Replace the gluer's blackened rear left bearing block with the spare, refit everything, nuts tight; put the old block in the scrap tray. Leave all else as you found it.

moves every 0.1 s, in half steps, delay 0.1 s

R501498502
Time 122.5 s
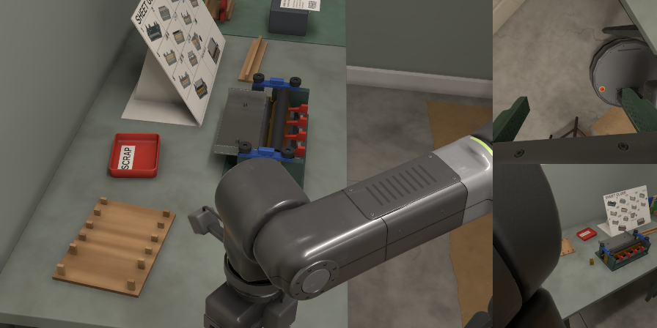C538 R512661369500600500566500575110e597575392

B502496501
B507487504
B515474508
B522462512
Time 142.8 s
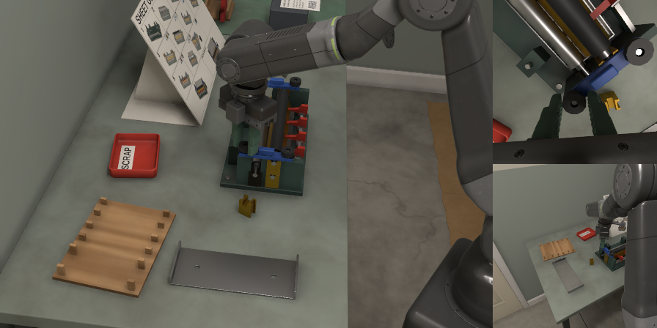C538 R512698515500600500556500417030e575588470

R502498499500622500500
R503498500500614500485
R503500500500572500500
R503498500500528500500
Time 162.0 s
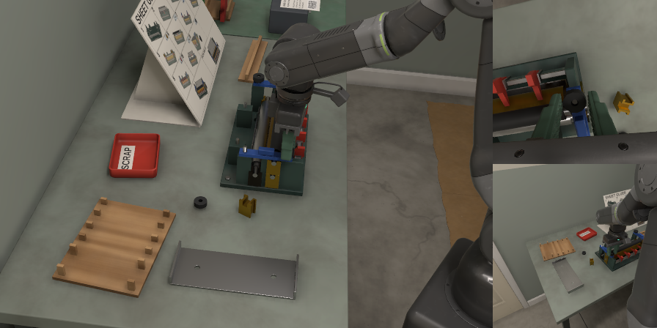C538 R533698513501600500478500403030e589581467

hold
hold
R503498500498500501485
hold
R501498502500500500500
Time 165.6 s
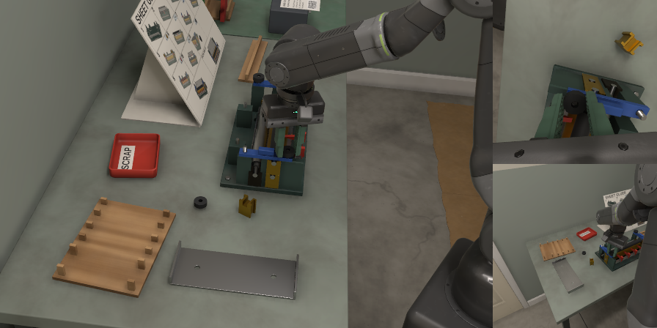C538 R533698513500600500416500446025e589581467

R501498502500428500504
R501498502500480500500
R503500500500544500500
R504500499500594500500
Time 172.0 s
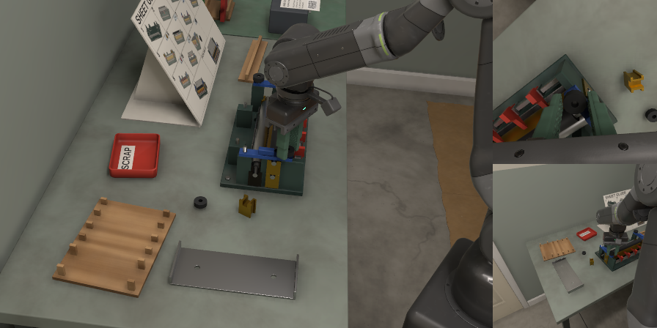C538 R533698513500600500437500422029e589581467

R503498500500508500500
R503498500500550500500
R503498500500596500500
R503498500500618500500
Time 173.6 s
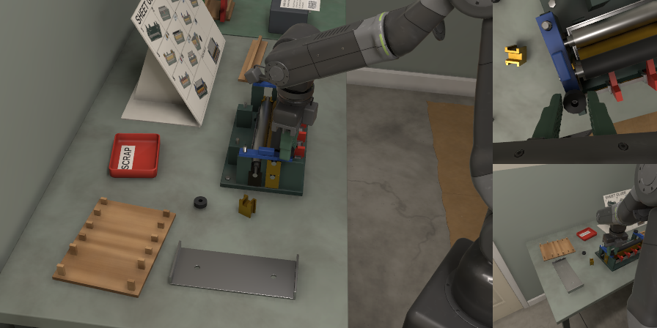C538 R533697513500600500564500577029e589581467

R503500500500622500500
R503500500500622500500
R502500499500622500500
R503498500500622500500
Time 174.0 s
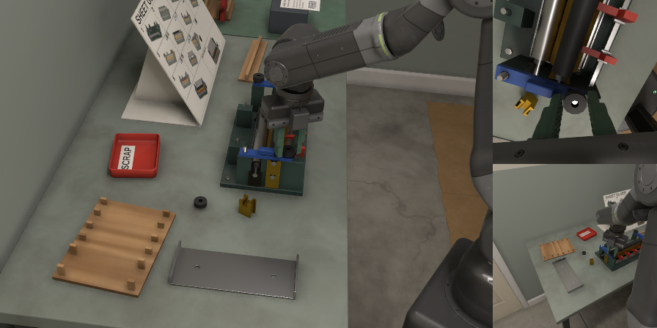C538 R533697513501600500600499510029e589581467

R503498500500622500500
R503500500500622500500
R503500500501622502500
R503498500501622502500
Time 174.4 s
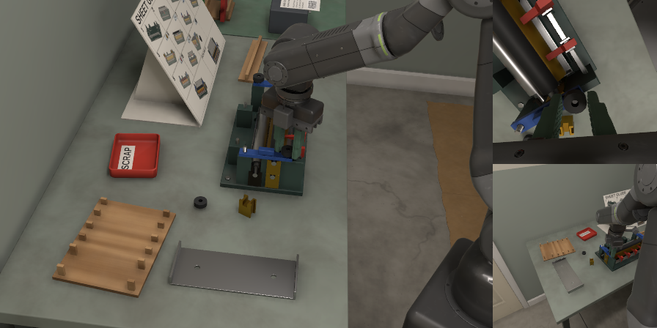C538 R533698513501600500570499428029e589581467

R503498500500622500500
R503500500500622500500
R503500500500614500486
R503498500501572502500
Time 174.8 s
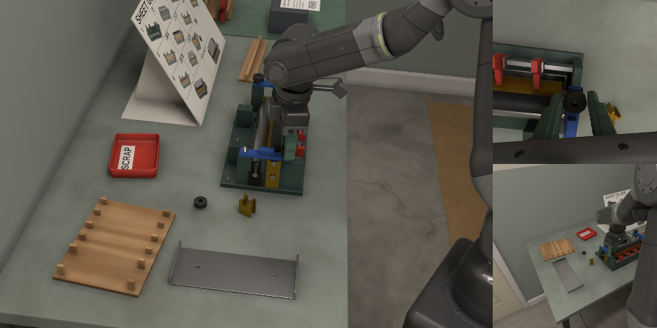C538 R533697513501600500482500402029e589581467

R503498500501528502500
hold
hold
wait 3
R503500500500450500500
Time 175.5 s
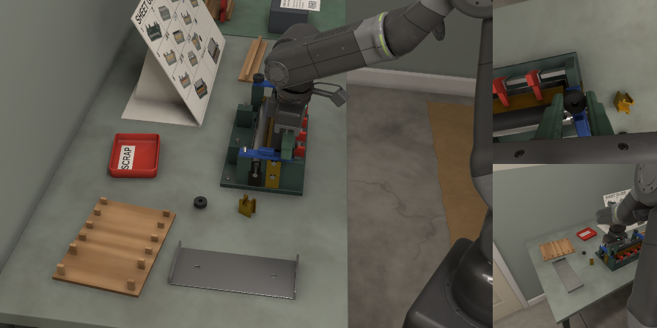C538 R533697513500600500477500403026e589581467

R503498500500400500500
R503498500500378500500
R503498500500378500500
R503498500500378500500
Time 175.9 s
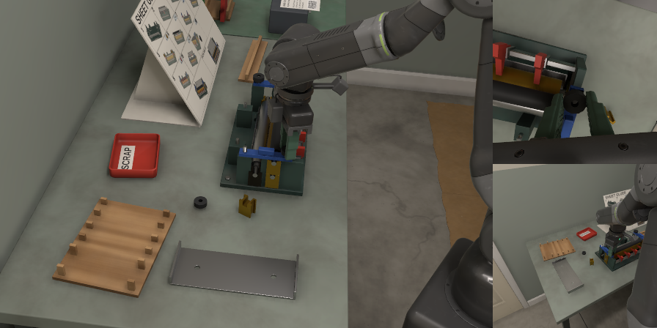C538 R533697513500600500545500411026e589581467

R503498500500378500500
R503498500500378500500
R503498500500378500500
R503498500500378500500
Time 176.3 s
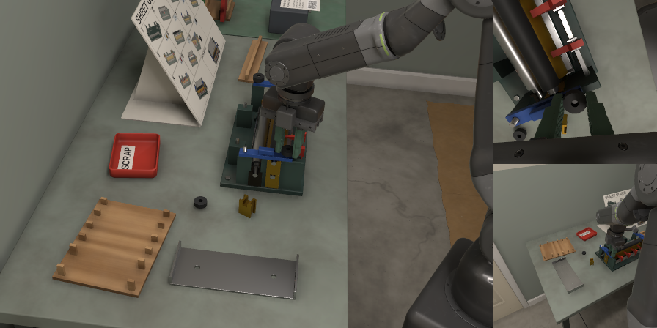C538 R533697513500600500598500479026e589581467

R503498500500378500500
R503498500500378500500
R503498500500378500500
R503498500500378500500
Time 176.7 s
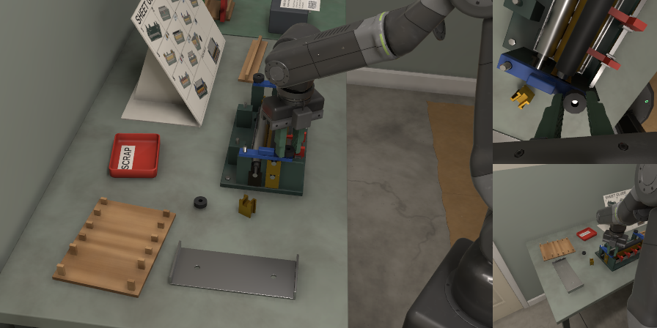C538 R533697513500600500578500563026e589581467

R503498500500378500500
R503498500500378500500
R503498500500378500500
R503498500500378500500
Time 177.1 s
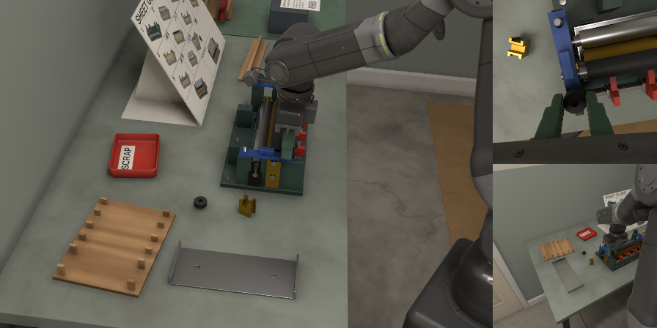C538 R533697513500600500499500600026e589581467

R503498500500378500500
R503498500500376500500
R503498500500376500500
R502498499500378500500
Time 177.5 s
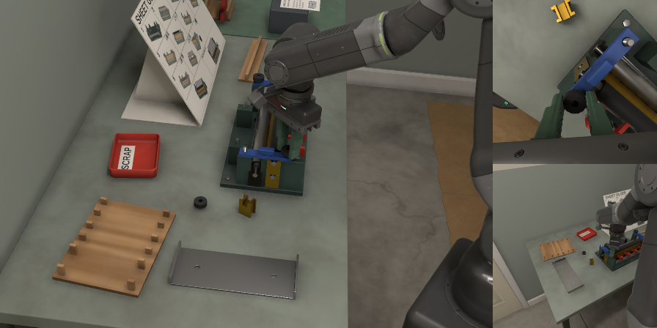C538 R533697513500600500421501561026e589581467

R502498499500378500500
R503498500500378500500
R503498500500378500500
R503498500500378500500
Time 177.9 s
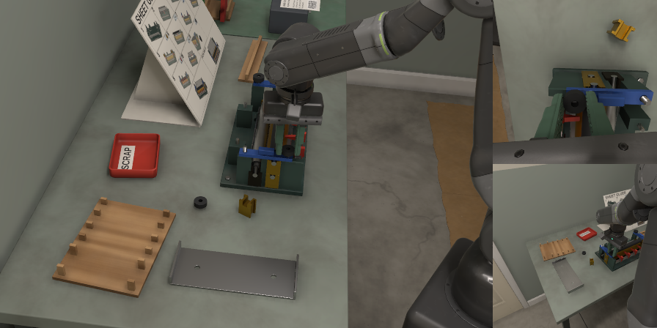C538 R533697513501600500406500466026e589581467

R503498500500386500510
R503498500500428500504
R503500500500480500500
R503500500500546500500
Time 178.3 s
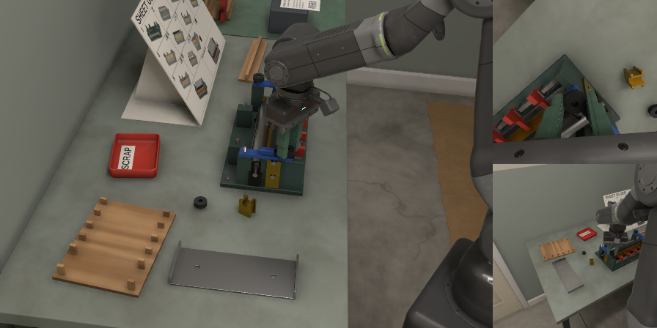C538 R533697513500600500436500423026e589581467

R503498500500596500500
R503498500500618500500
R503498500500622500500
R503500500500622500500
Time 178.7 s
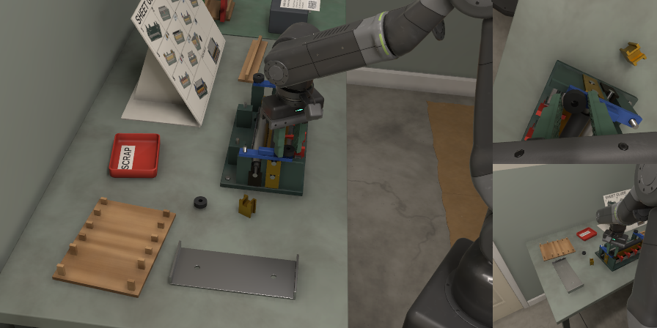C538 R533697513501600500402501480030e589581467

R503500500500622500500
R503500500500622500500
R503498500500622500500
R503498500500622500500
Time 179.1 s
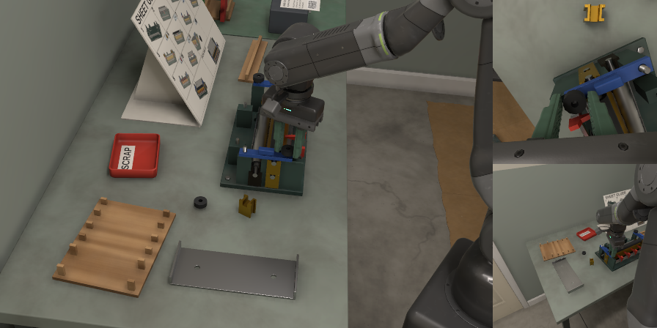C538 R533697513500600500431501572030e589581467

R503498500500622500500
R503500500500622500500
R503500500500614500485
R503500500500572500500
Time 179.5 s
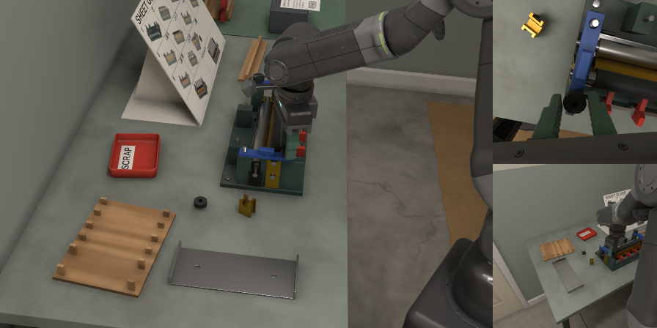C538 R533697513500600500501500600030e589581467

R503498500500526500500
hold
hold
hold
R503498500500450500500
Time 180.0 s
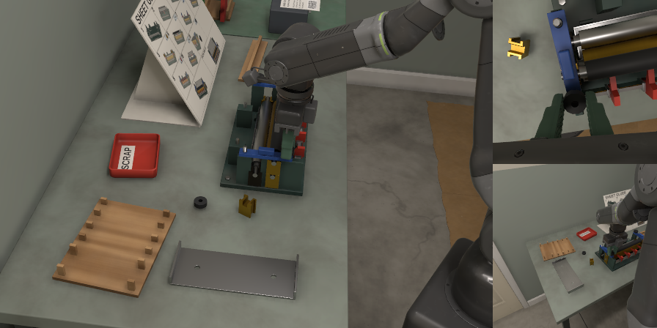C538 R533697513500600500522500597025e589581467

R503496500500400500500
R503496500500380500500
R503494500500380500500
R503494500500378500500
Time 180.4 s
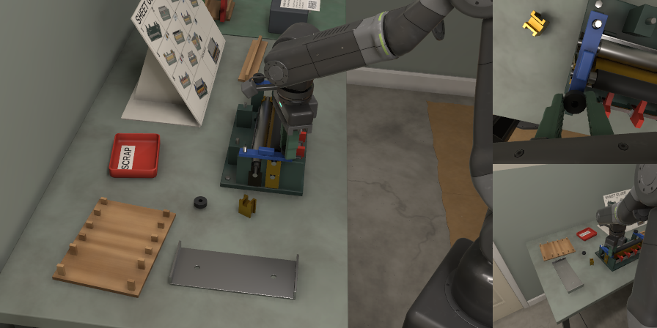C538 R533697513501600500456500590025e589581467

R503494500500378500500
R503492500500378500500
R503492500498378501500
R503492500498378501500
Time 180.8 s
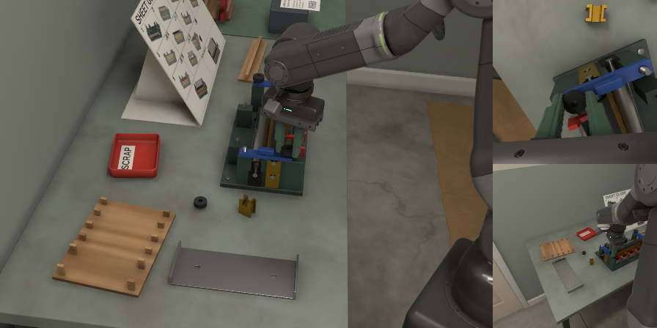C538 R533697513500600500401500510025e589580467

R503496500500378500500
R503500500500378500500
R503500500500386500500
R503500500500428500500
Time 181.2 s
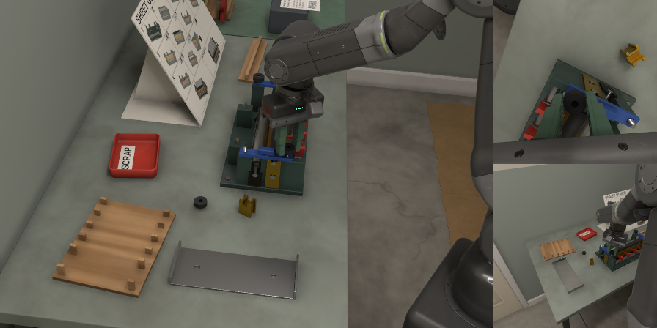C538 R533696513501600500422500438025e589580467

R503500500500472500500
hold
hold
R503476497500506500500
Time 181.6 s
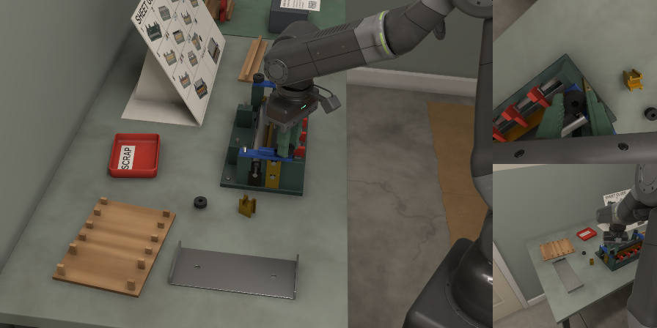C538 R533696513501600500437500422025e589580467

R502458490500514500500
R498466456501546502500
R493496418500580500500
R491532397500592500500
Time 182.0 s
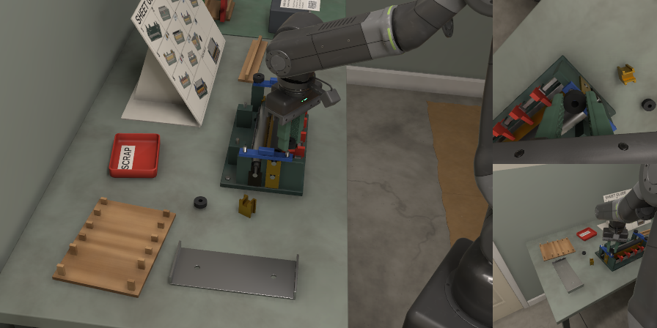C538 R532691507500600500421501439025e594578461

R491562399498590501500
R493592421498590501500
R497608448498588501500
R502600473498570501500
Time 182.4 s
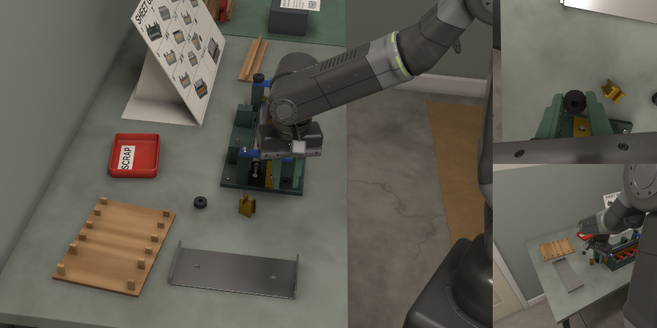C538 R530706488501600500400501501025e585581458

R503576488498546501500
R503550497500524500500
R503530500
R503512500
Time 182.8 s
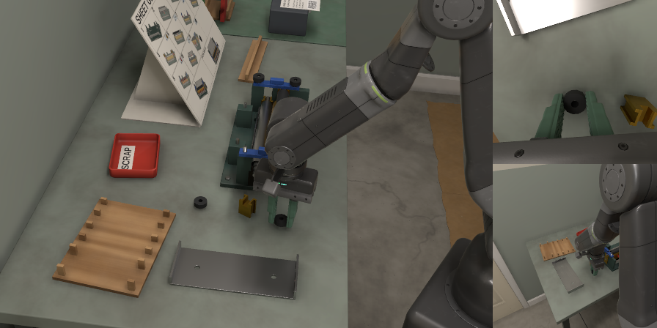C538 R530721485501600500405501531025e575586459

hold
hold
R501500502500500500511
hold
hold
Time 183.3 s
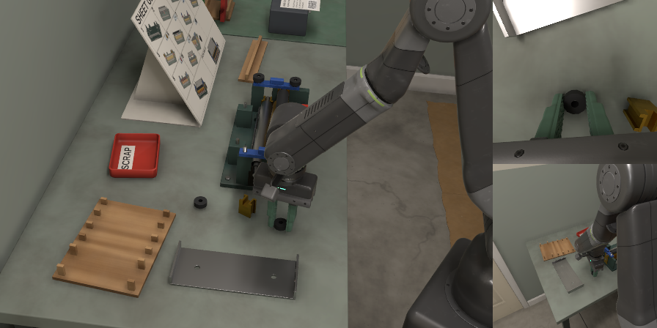C538 R530722485501600500405501531025e575586459

hold
R503498500
hold
hold
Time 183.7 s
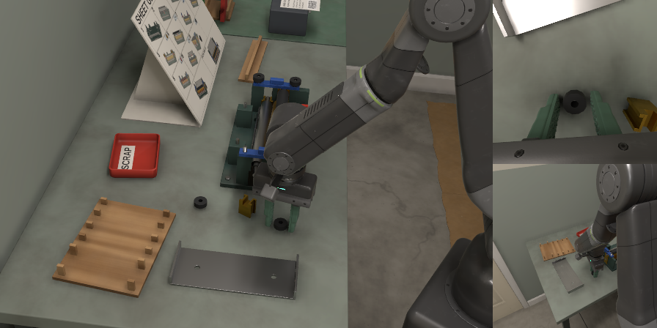C538 R530722485501600500405501531036e575586459

hold
R503474500501508502492
R501444504501522502500
R500410516498552501500
R492392532498580501500
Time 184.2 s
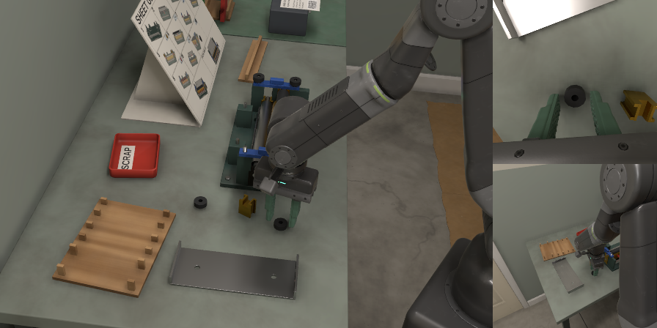C538 R530714486500600500409500542028e583582458

R487392557500594500500
R481406582500598497500
R476426601499598498500
R473444604500596500500
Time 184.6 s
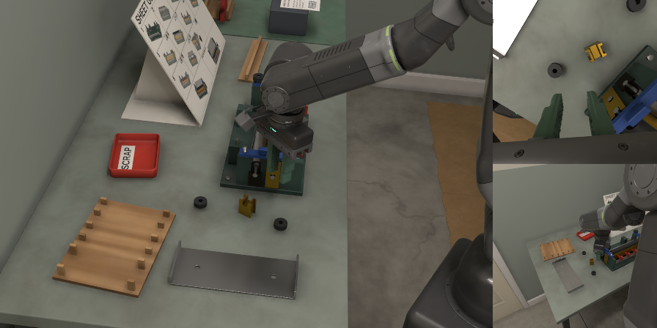C538 R526693499500600500456500590028e590579462

R481478579500582500500
R491508546500562500500
R498514520502536499500
hold
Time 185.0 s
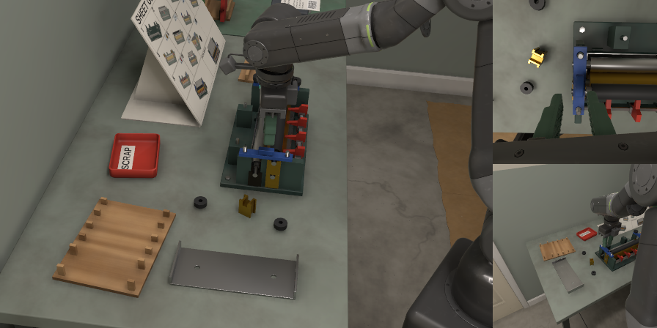C538 R522689514500600499509501600028e585582467

hold
hold
R501512502
R501526502500498503500
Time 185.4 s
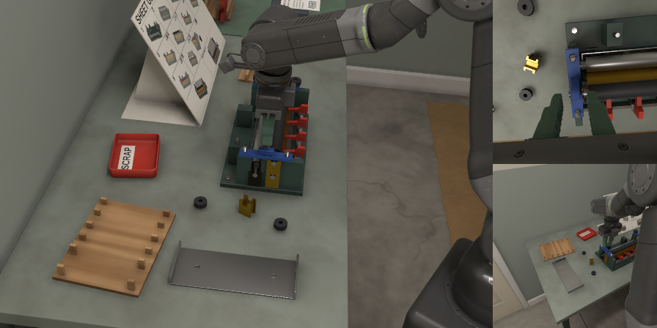C538 R522690514501600500511500599028e585582467

R504532502
R504530502
R503526500
R503522500
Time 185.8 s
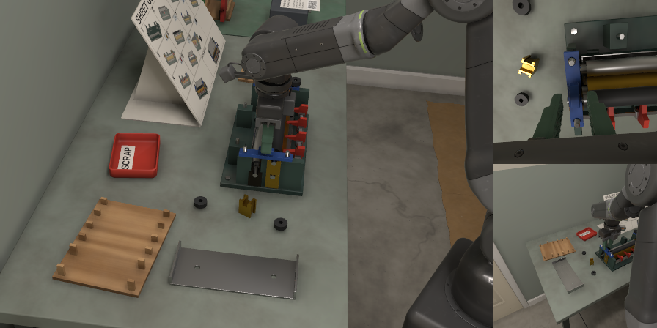C538 R522697514500600500510500599028e582584469

hold
R503504500
hold
R502498499500500500472
R503498500
